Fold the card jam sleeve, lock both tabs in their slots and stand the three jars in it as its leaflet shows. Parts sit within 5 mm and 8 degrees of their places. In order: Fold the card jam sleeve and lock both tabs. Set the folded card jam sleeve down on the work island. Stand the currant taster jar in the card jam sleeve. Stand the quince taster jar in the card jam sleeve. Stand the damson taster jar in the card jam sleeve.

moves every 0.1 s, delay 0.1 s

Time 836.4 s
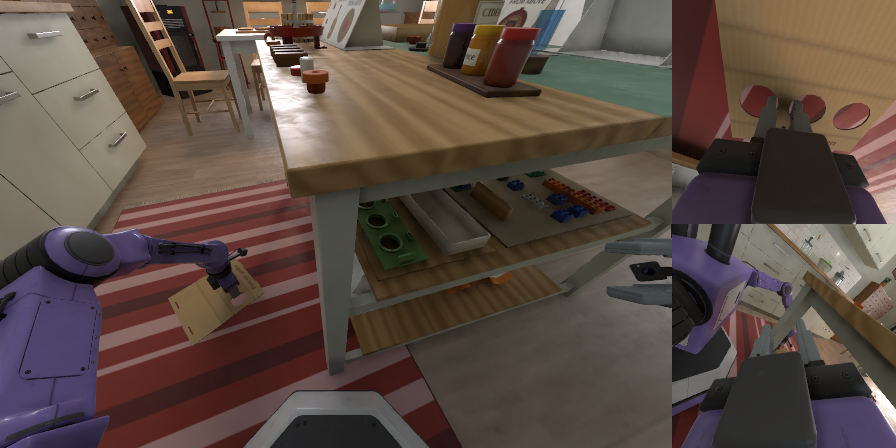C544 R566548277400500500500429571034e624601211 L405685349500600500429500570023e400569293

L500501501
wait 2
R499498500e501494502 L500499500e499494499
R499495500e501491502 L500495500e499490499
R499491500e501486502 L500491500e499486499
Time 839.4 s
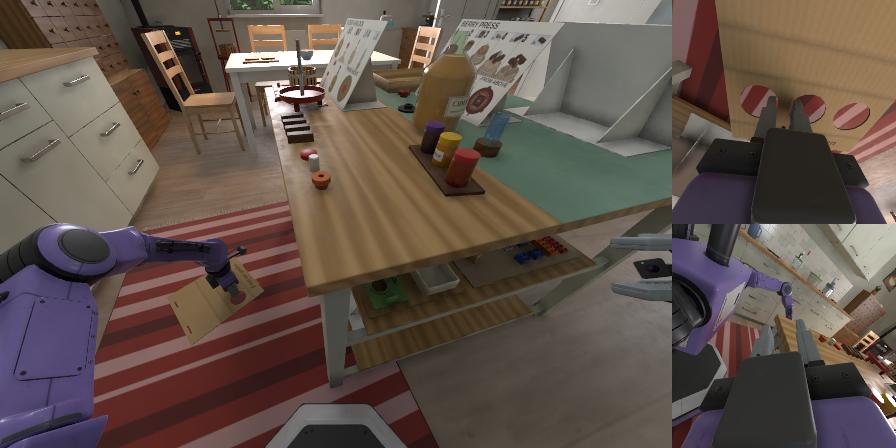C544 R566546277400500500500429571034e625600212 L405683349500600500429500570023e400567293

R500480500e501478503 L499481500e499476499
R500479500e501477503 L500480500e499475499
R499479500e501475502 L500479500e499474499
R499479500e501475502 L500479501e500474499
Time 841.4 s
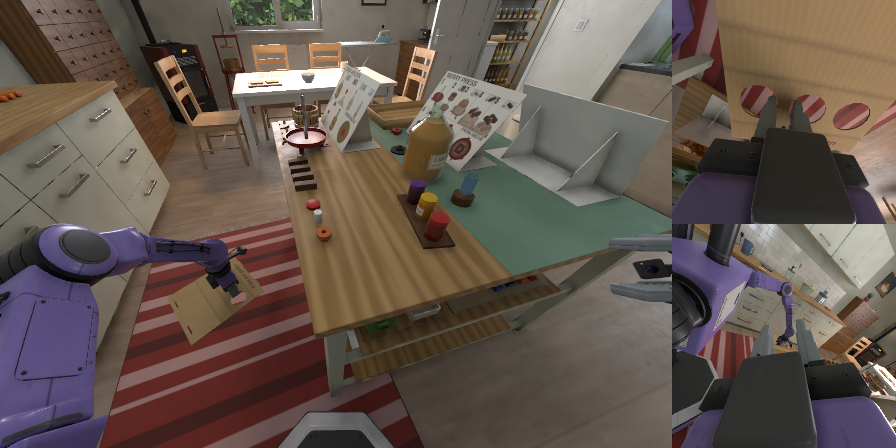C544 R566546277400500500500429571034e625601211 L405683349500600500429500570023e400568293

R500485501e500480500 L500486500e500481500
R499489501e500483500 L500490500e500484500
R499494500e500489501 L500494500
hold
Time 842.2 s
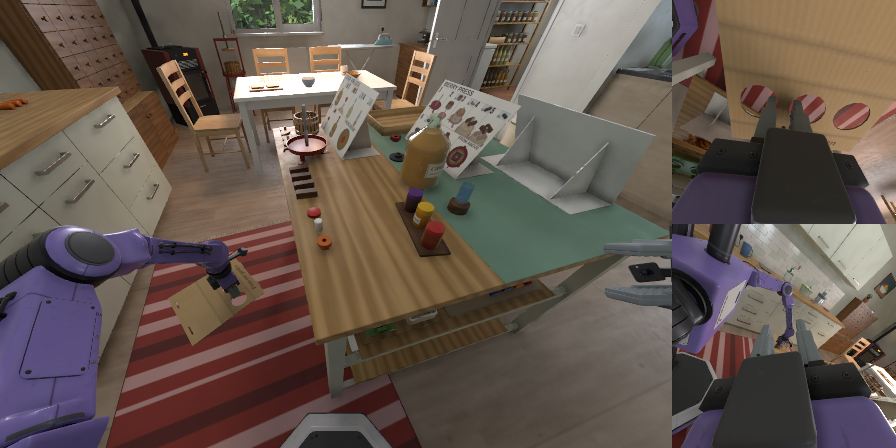C544 R566548277400500500500429571034e624601211 L405685349500600500429500570023e400569294

L499491500500502500500
L500480500499505499500
L500467500499508498500
L500460500499509498500
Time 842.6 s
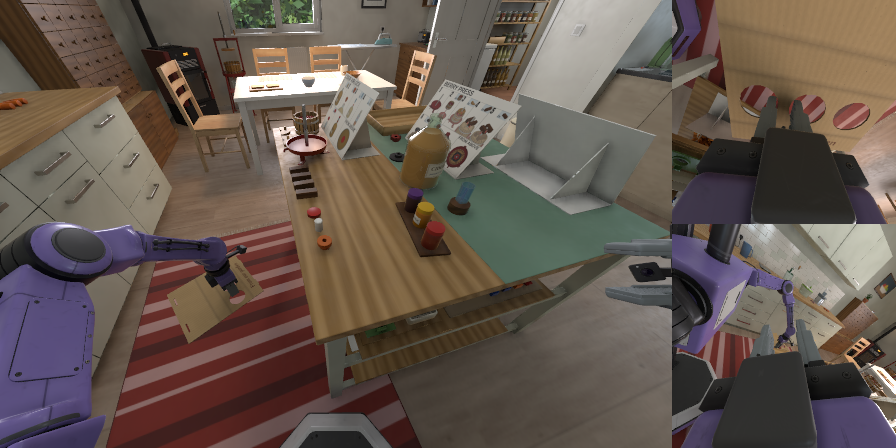C544 R566548277400500500500429571034e624601211 L405676349501600500434501575023e398564292

L500452500499511498500e486469481
L500448500498513498500e485471479
L500445500498513498500e486473478
L500444500498513498500
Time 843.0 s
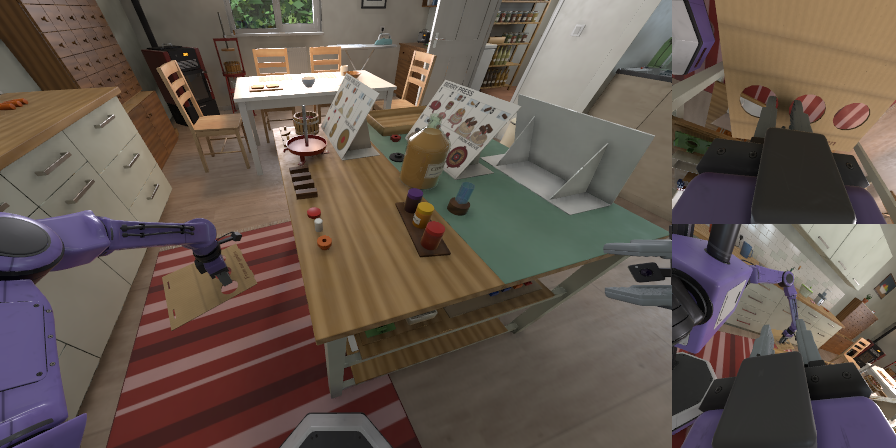C544 R566548277400500500500429571034e624601211 L405656349504600498447503585023e393553285

L501444500498513497500
L501444500498514497500
L500444500498514498500e493481481
L500444500499513498500
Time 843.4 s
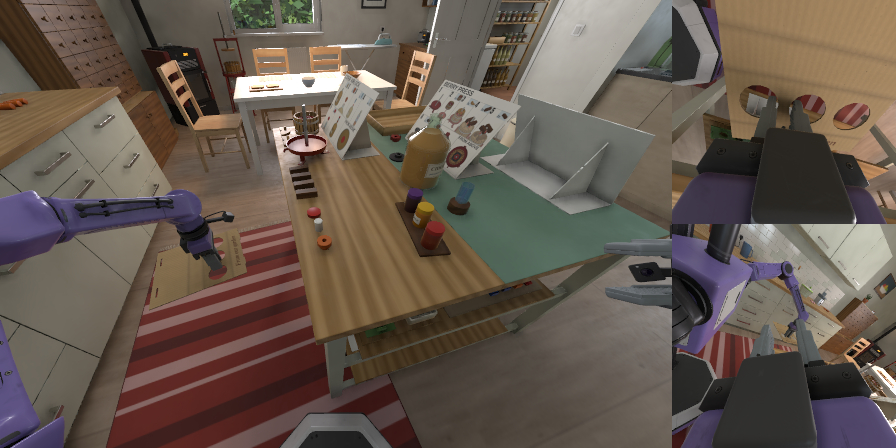C544 R566548277400500500500429571034e624601211 L406637349506600496461506592023e390545277

L500444499499513498500
L501445499498514497500
L505445498498514497500e502486489
L510446497498515497500e504487491
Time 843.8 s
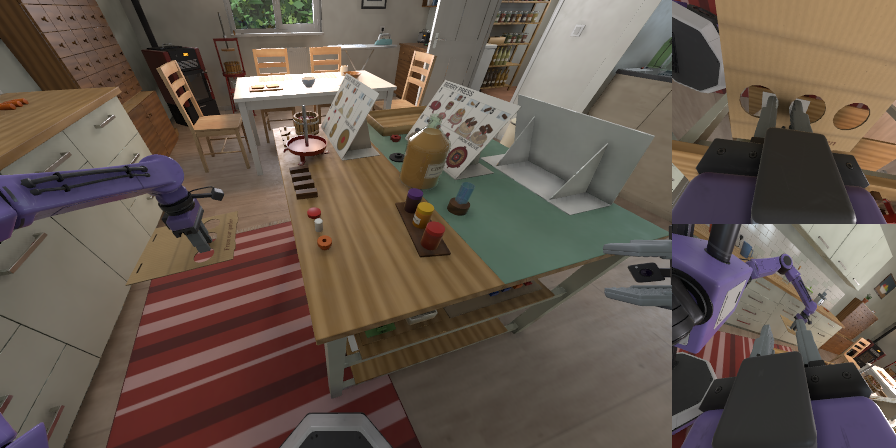C544 R566548277400500500500429571034e624601211 L407613348509599494480508598023e390540272

L516449494498517497500e506487492
L523453492498520497500e508487494
L529459489498523496500
L534464487497526496500
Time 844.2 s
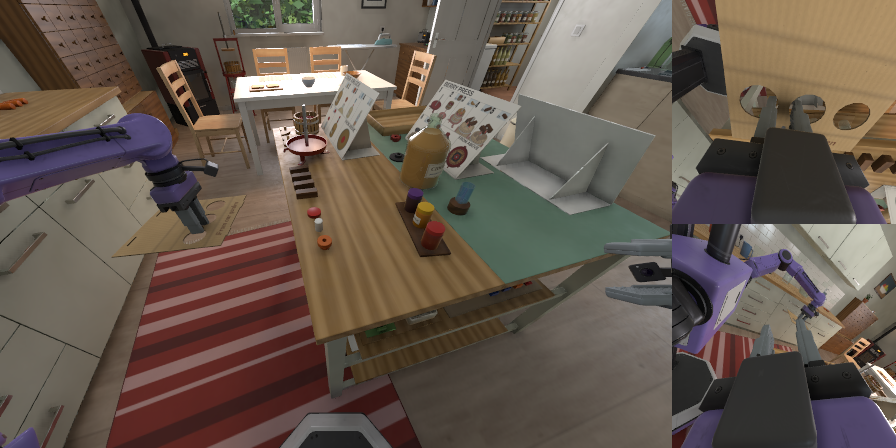C544 R566548277400500500500429571034e624601211 L414597345510599490503510599023e392535269

L538469486497527495500
L541473485497526495500
L543476484498525495500e512492502
R499501502 L544477483498525496500e513492503
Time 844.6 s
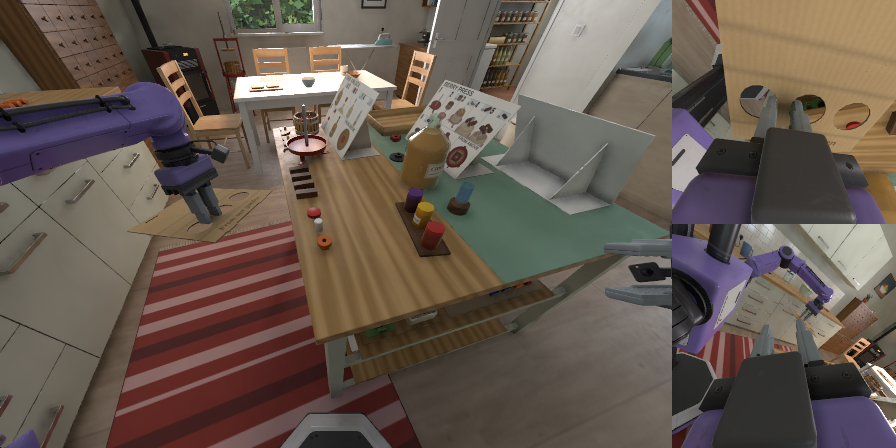C544 R566548277400500500500429571034e624601211 L429586340512598483537511592023e396531269

R494503511502500500500 L543478483498525495500
R488506523504500500500 L543478484497525495500
R481510538507500499500 L543478485497525495500
R475512550509501499500 L543478485498525496500
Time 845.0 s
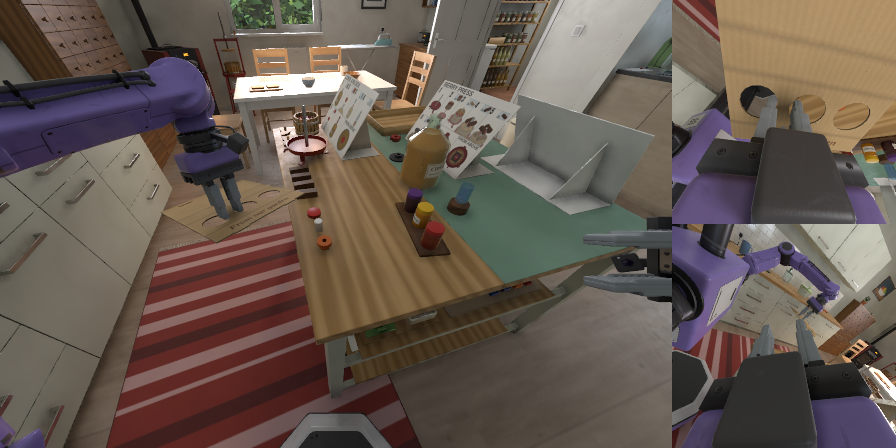C544 R562550284400500499500426567034e626597215 L446577333510597477565511575023e402528271

R471514559511501500500 L543479484498524495500e522493506
R469515563511501500500 L542478484498524495500e523494507
R468516565511501500500 L541478484498524495500e525495508
R468516566511502500500 L542478484498525495500
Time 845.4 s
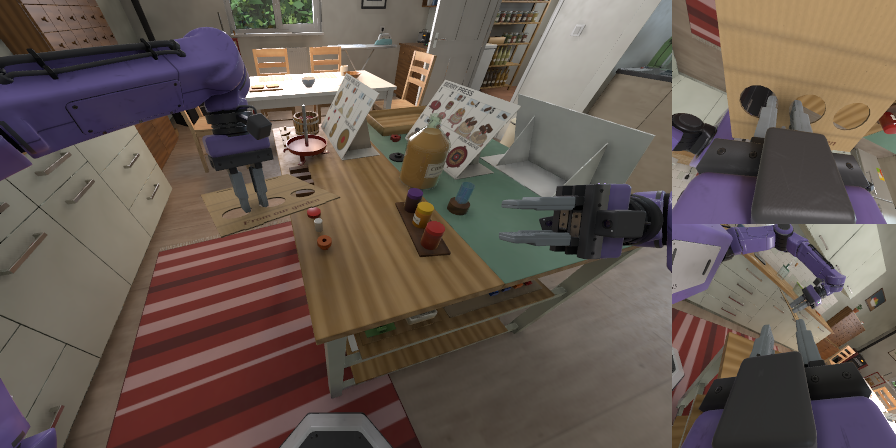C544 R551554307400500499499417556034e630582232 L462567327508596472586508550023e411526273

R468517566512502500500 L542479484498525496500
R468517565512502500500 L542479484498524496500
R469516563512502500500 L539480485498523496500
R471515559511502500500 L536481486498521496500e532497504
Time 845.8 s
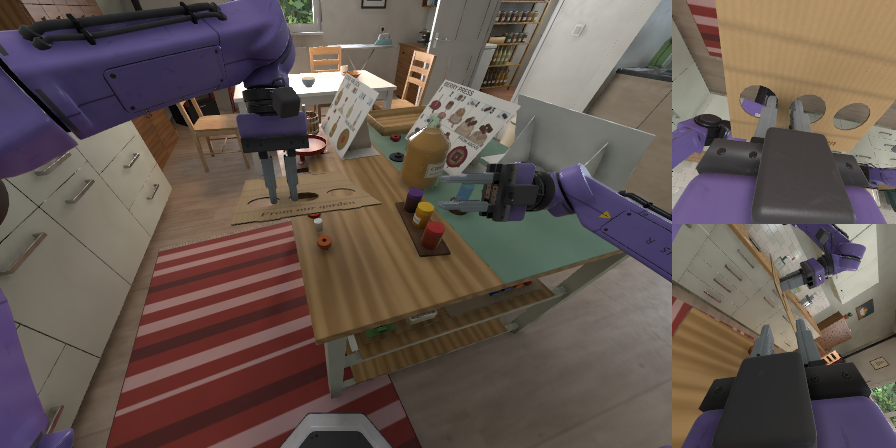C544 R538561334400500499499409541034e625566254 L480558320502595468599503516023e423523275

R476512548508502500500 L529485488498517496500
R480509535506501500500 L523489491498513497500
R482505519 L513495494499508498500
R479501508 L505499497
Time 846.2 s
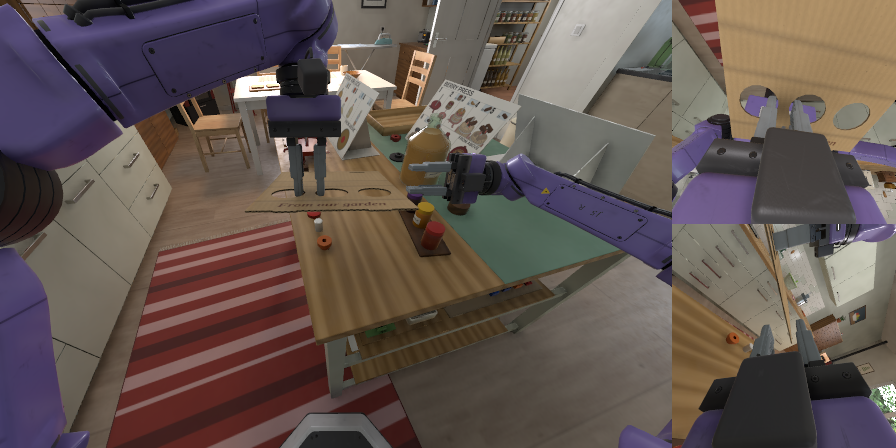C544 R532564345400501499499406535034e617562267 L487554318500594466600500501023e432523276

R471500502
R462500501
R458501500
R459502500500501500500 L499502500
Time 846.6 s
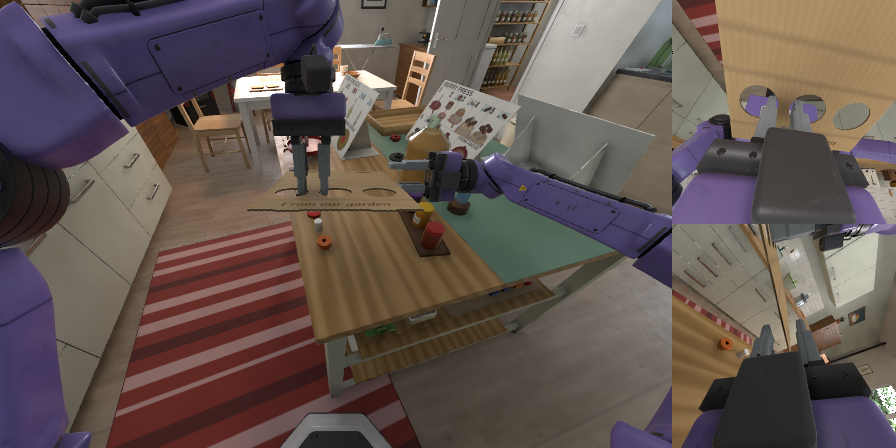C544 R519563346400500500500406534034e614560272 L488553317500594466600500500023e432523277

R467502500
R475501500
R486501500
hold
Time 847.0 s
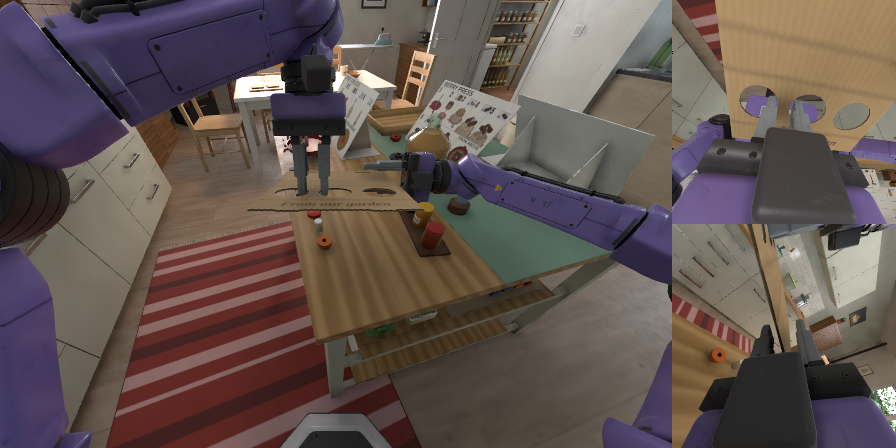C544 R509564346400500500500406534034e610559276 L488553317500594466600500500023e432523277

hold
hold
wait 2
L498502499
hold
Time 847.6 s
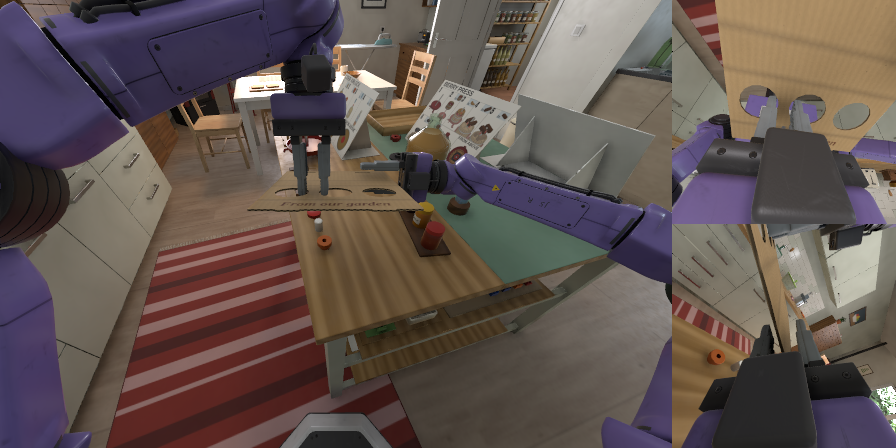C544 R509564346400500501500406534034e610559276 L487553317500594466600500500023e432523276

hold
L499502499
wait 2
R499501500500500500495
hold
